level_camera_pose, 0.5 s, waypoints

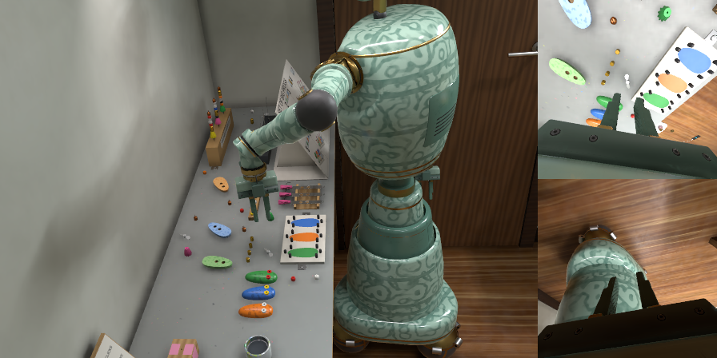R 483 1396 1806, -2 93 -38, 100 -1 -7, 30. L -127 946 1203, 4 98 -20, 99 0 17, 23. Base. Camera 1866, -6 56 82, 99 11 0
R621849702498593462600499493030 L468737551504598480599500517023 B500500500

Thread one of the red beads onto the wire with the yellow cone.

L486750515512596476591499541023
